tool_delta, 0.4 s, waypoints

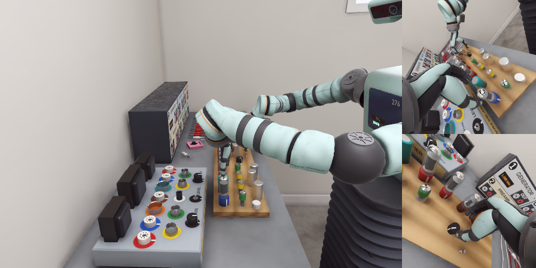R 141 415 940, 0 100 0, -99 0 16, 40, tips 13 13 105, 18 65 106, 4 66 106. L 57 348 658, 0 100 0, -19 0 -98, 46, tips 12 -10 104, 18 -69 106, 4 -69 105. Base. Camera 494, -1 35 94, 100 3 0

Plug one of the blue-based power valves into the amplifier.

R500500500500500500501t500500500i500500500m500500500 L499499558499500499499t500500500i500500500 B500500500
